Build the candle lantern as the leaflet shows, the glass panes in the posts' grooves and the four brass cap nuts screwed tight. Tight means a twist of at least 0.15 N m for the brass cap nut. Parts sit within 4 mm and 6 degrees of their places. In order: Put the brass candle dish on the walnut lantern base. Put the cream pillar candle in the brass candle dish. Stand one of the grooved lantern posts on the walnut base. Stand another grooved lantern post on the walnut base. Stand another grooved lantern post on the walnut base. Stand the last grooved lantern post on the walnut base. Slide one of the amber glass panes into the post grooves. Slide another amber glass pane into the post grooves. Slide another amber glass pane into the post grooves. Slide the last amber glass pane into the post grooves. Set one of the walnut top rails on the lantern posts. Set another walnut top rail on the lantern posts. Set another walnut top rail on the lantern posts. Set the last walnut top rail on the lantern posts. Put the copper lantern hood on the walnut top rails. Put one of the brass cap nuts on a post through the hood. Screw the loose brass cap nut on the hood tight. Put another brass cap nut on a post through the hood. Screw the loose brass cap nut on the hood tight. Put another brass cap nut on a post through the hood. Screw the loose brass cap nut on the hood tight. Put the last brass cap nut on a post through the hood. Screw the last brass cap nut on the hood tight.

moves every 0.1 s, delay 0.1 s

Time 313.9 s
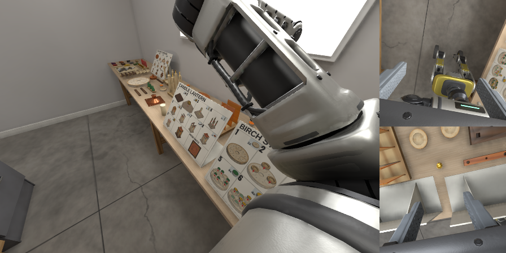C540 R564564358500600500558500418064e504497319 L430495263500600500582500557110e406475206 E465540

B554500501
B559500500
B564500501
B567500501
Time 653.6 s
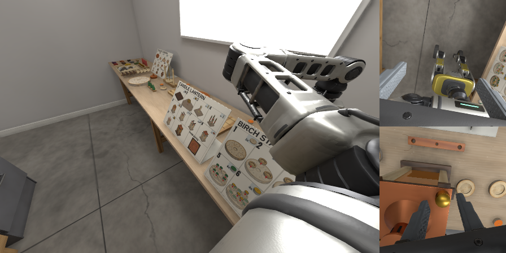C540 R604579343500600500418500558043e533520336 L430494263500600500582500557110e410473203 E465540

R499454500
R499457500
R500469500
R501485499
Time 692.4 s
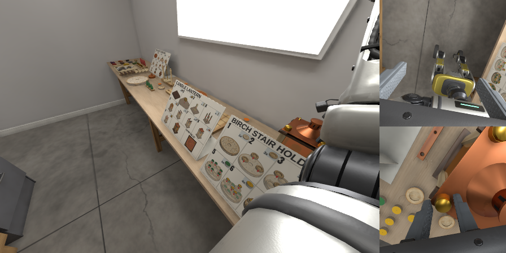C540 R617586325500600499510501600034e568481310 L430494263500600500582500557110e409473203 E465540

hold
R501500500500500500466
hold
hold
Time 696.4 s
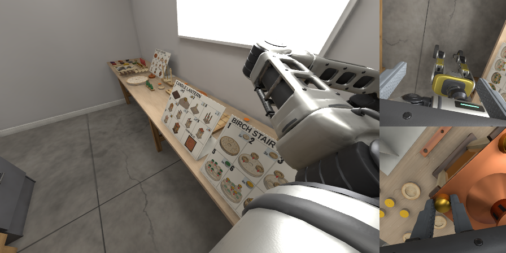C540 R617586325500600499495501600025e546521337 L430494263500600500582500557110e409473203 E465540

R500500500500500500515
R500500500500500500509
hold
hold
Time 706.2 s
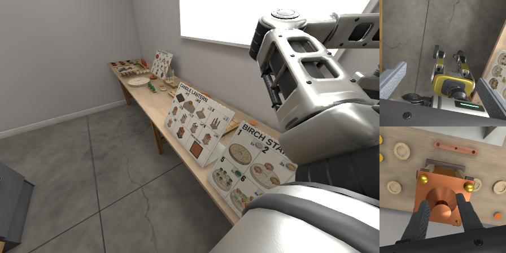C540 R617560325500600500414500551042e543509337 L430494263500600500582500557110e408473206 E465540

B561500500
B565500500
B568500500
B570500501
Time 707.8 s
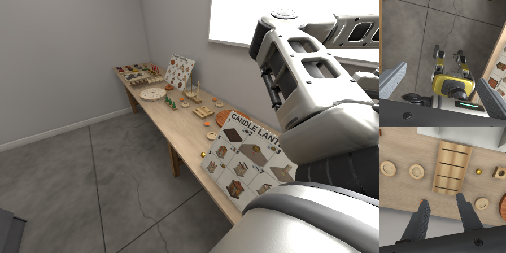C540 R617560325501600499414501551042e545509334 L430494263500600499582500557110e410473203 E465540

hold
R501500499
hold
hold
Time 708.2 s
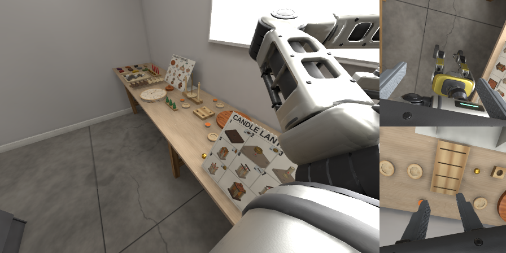C540 R617560325500600500414501551042e545509334 L430494263500600500582500557110e410473203 E465540

R491500511500496500503
R482501521500492500500
R473504531500488500495
R469508536500486500500
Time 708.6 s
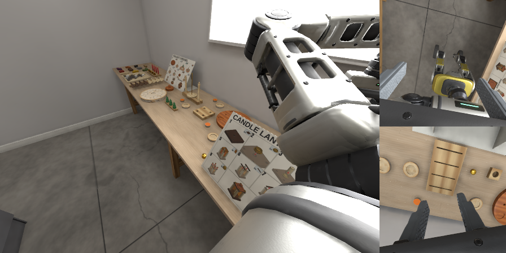C540 R612560331500600499410501545045e538510334 L430494263500600500582500557110e410473203 E465540

R468515537500485500500
R470522535500484500500
R474531531500484500500
R479539525500485501500
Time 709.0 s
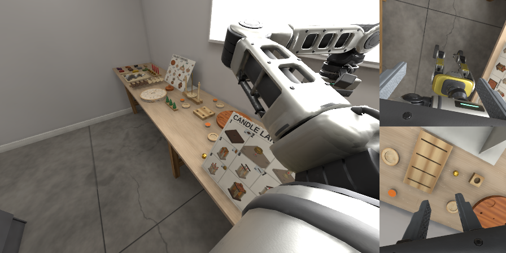C540 R599568347501600499403501523040e526515334 L430494263500600500582500557110e410473203 E465540

R484546518501485501500
R490549512501484500500
R494551506500484500500
R497551503500485500500
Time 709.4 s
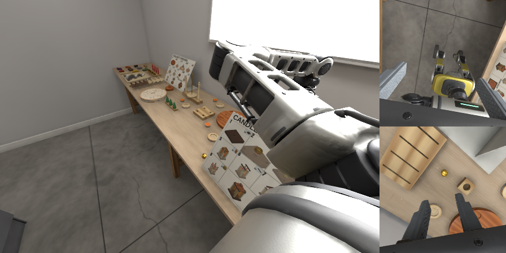C540 R592588354500600500400500499040e523525335 L430494263500600500582500557110e410473203 E465540

R500552501501485500500
R500551501501485500500
R500549500500486500500
R500544500500487500500
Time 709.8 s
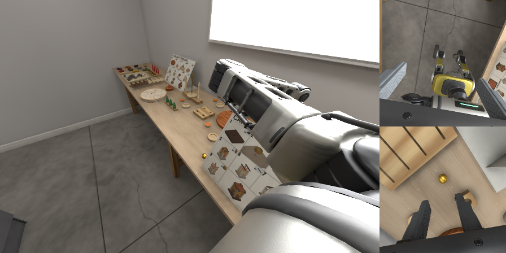C540 R592611355500600500403500477040e526536336 L430494263500600500582500557110e410473203 E465540

R500534500500491500500
R500523500500496500500
R500511500
R500503500
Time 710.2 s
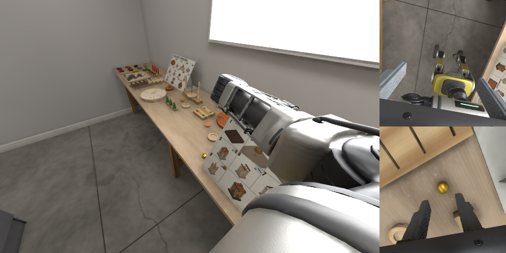C540 R592624354500600499406500466040e528542336 L430494263500600500582500557110e410473203 E465540

R500500500501500500500
hold
hold
hold
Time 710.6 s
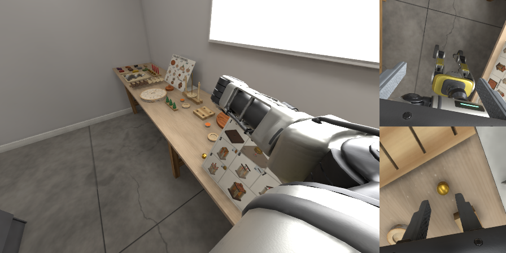C540 R592624355500600500406500466040e528542336 L430494263500600500582500557110e410473203 E465540

hold
R500499500
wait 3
Re505490502
Re511474504
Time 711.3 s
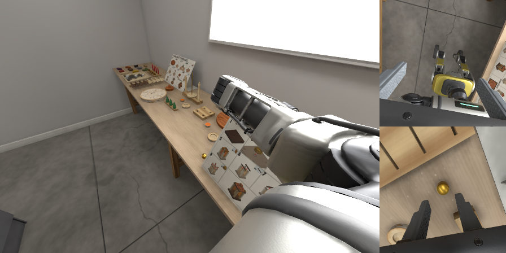C540 R592624354500600500406500466040e528540337 L430494263500600500582500557110e410473203 E465540

Re517468504
Re519466502
Re521466500
Re525471499
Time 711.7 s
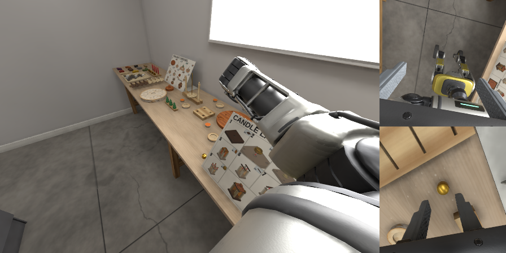C540 R592624355500600500406500466040e537526338 L430494263500600500582500557110e410473203 E465540

Re525472497
Re526474495
Re524480495
hold
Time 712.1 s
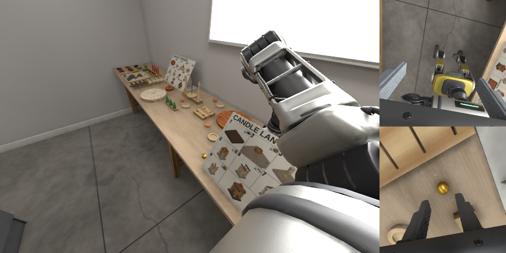C540 R592624355500600500406500466040e548515336 L430494263500600500582500557110e410473203 E465540

hold
hold
hold
hold
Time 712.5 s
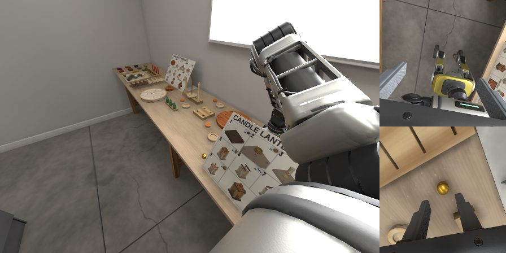C540 R592624355500600500406500466040e548515336 L430494263500600500582500557110e410473203 E465540

R500511499e505506501
R500523499e509516503
R501529498499500500500e510519503
R500528499
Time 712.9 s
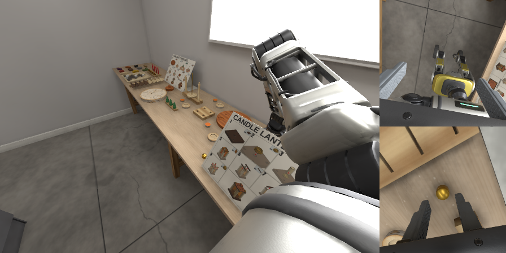C540 R592632354500600500406500466040e551520337 L430494263500600500582500557110e410473203 E465540

R500521499
R500513499
R500506500
hold
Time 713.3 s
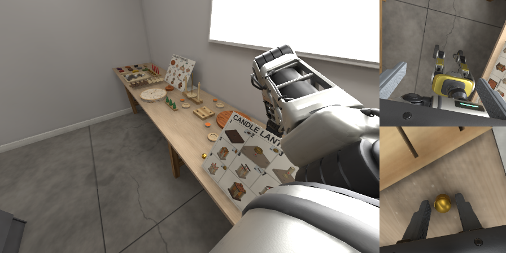C540 R592639354500600499406500466040e553525337 L430494263500600500582500557110e410473203 E465540

hold
hold
R500500500500500500492
hold
R500500500500500500492
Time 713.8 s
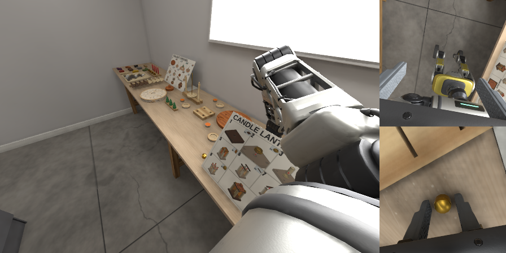C540 R592639354500600499406500466032e553525337 L430494263500600500582500557110e410473203 E465540

hold
R500500500500500500492
hold
R500497500
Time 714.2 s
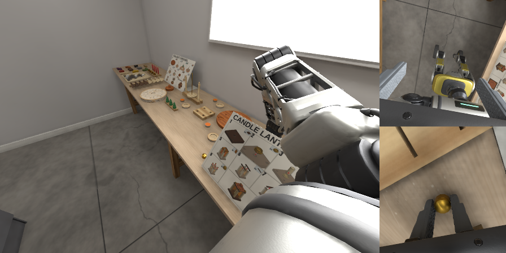C540 R592639354500600500406500466025e553525337 L430494263500600500582500557110e410473203 E465540

R500491499
R500481500500494500500
R500472500500485500500
R500462500500475500500
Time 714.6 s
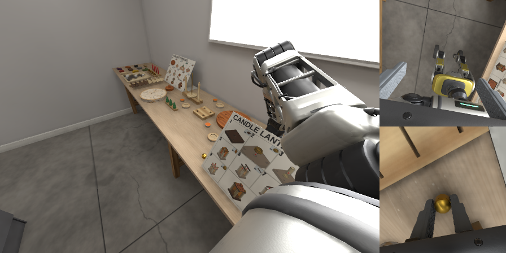C540 R592633354500600500408500460025e552519336 L430494263500600500582500557110e410473203 E465540

R500453500500467500500
R500448500500462500500
R500447500500461500500
R500447500500461500500
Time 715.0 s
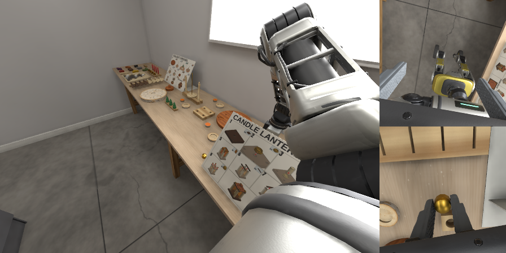C540 R592612354500600500439500421025e549501331 L430494263500600500582500557110e410473203 E465540

R501447500499461500500e496462478
R503447500499461500500
R507447500500461500500
R513449501500460500500
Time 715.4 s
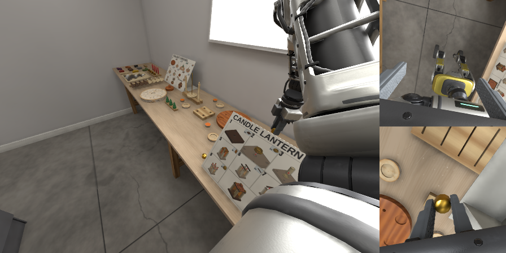C540 R593589354500600500493500400025e549486320 L430494263500600500582500557110e410473203 E465540

R520452502500460500500
R528460504500462500500
R535472504500465500500e533494486
R535485503500471500500
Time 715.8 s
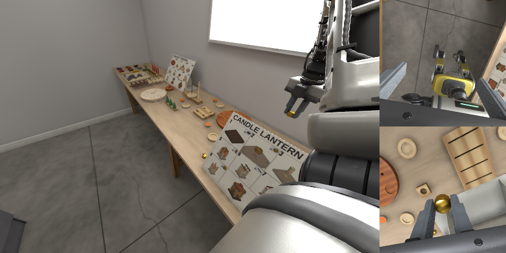C540 R603570355500600500549500413025e558479313 L430494263500600500582500557110e410473203 E465540

R527494502500480500500
R515499502500489500500e510505502
hold
R501500500500499499500
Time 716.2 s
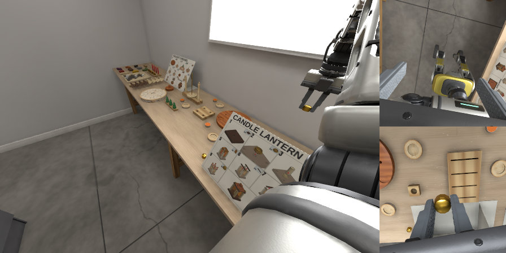C540 R613568356500600500570500429025e564481312 L430494263500600500582500557110e409473203 E465540

hold
hold
B497500500
B491500500
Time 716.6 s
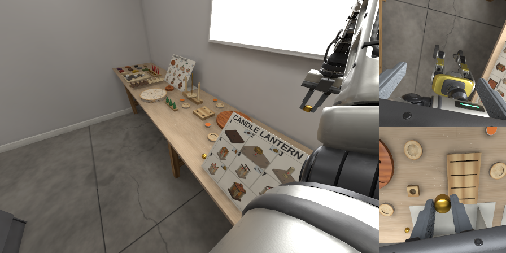C540 R613568356500600500571500429025e564481312 L430494263500600500582500557110e410473203 E465540

B482500500
B472500500
B463500500
B456500500
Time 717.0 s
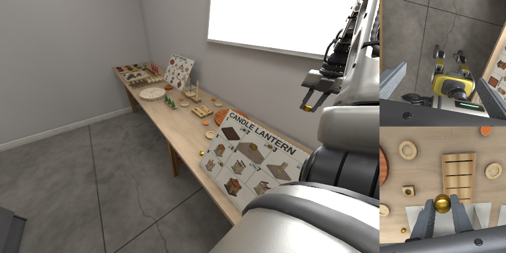C540 R613568356501600500571500429025e566481310 L430494263500600499582500557110e411473201 E465540

B449500500
B443500500
B437500500
B434500500
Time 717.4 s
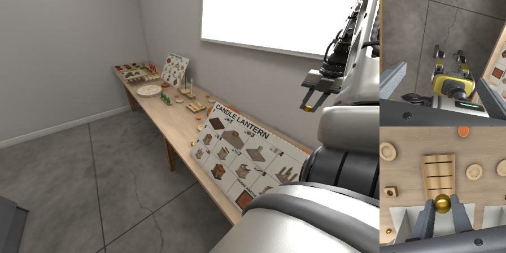C540 R613568356500600500570500429025e566481309 L430494263500600500582500557110e412473200 E465540

B432500499
B431500499
B431500500
B433500500
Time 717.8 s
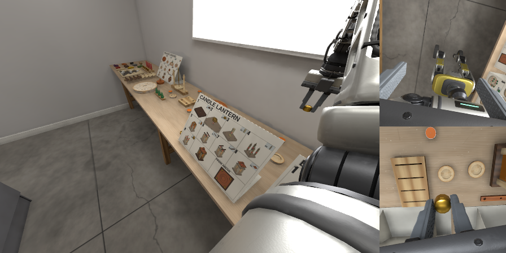C540 R613568356500600500570500429025e566481309 L430494263500600500582500557110e412473200 E465540

B436500500
B440500500
B445500500
B451500500
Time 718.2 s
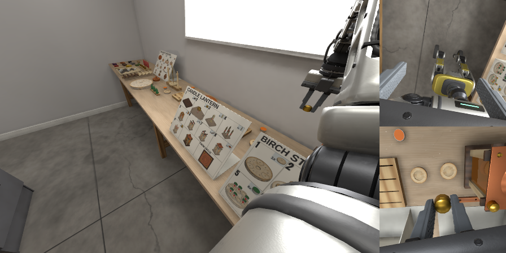C540 R613568356500600500571500429025e566481310 L430494263500600500582500557110e411473201 E465540

B459500500
R499500501 B468500500
B477500500
B485500500
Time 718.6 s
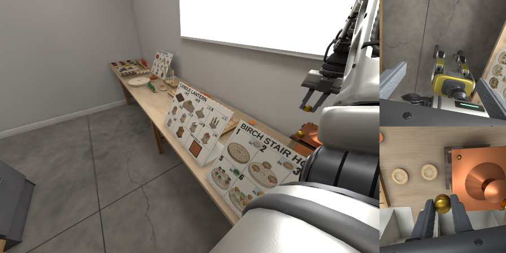C539 R613568356500600500571500429025e565481312 L430494263500600500582500557110e410473202 E465540

hold
hold
hold
hold
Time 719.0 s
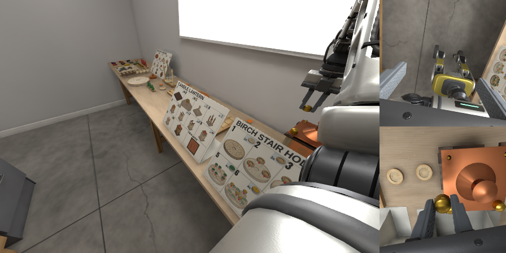C540 R613568356500600500571500429025e564481312 L430494263500600500582500557110e410473203 E465540

hold
hold
hold
R501500500500497500500
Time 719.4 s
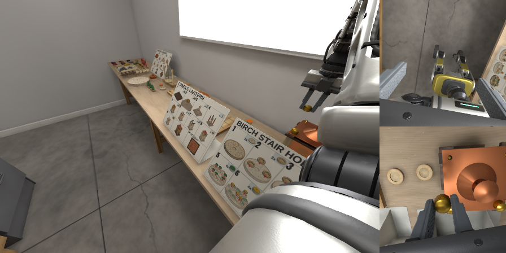C540 R613568356500600500571500429025e564481312 L430494263500600500582500557110e410473203 E465540

R507499501500484500500e505503501
R514499503500471500500e510506502
R517500503500464500500e513508503
R518500503500463500500e512509503
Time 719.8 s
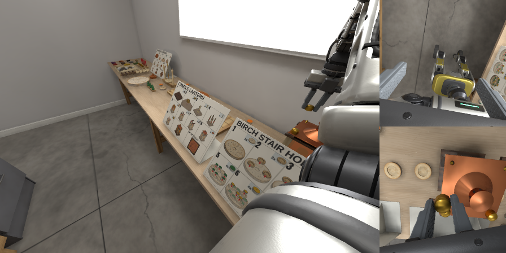C540 R617567356500600500588500453025e568483313 L430494263500600500582500557110e410473203 E465540

R518500503500463500500e511510504
R517500503500462500500e512510504
R517502503500462500500e513510502
R516505502500463500500e514511502
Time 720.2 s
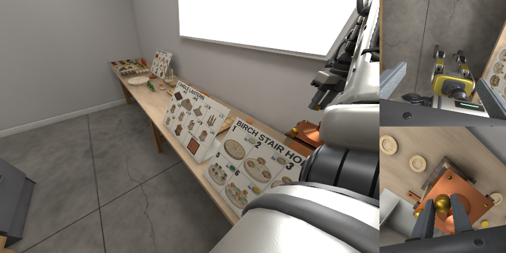C540 R624568358500600500600500507025e573488314 L430494263500600500582500557110e410473203 E465540

R515507502500463500500e512512504
R514509502500462500500e512512503
R511513502500462500500e512511501
R508515502500463500500e509511502
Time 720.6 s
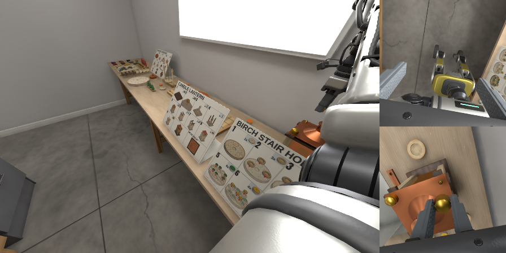C540 R631571359500600500581500559025e579493315 L430494263500600500582500557110e410473203 E465540

R505515501500466500500
R502513500500470500500e505505500
R501510500501477500500e501504502
R500507500500484500500
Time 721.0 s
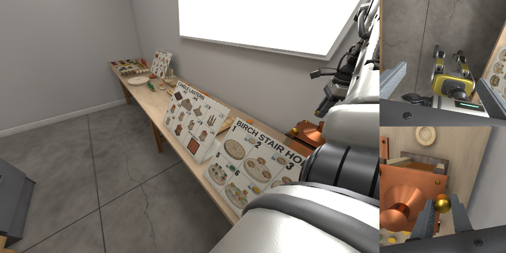C540 R632577359500600500544500590025e581496316 L430494263500600500582500557110e409473203 E465540

R500503500500492500500
hold
hold
hold
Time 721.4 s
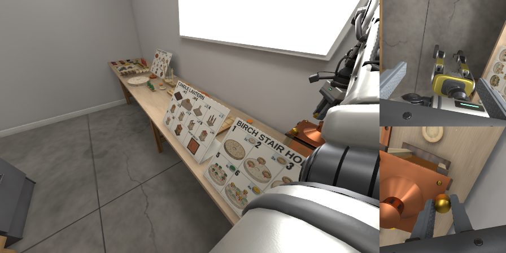C540 R633579359500600500534500594025e581496316 L430494263500600500582500557110e410473203 E465540

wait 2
R499500500
R499501501
hold
R500500500
hold
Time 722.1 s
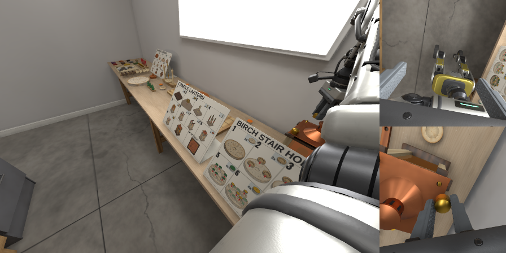C540 R632579359500600500534500594025e581496316 L430494263500600500582500557110e410473203 E465540

hold
R494503502
R488506504
R487506504
R491504503
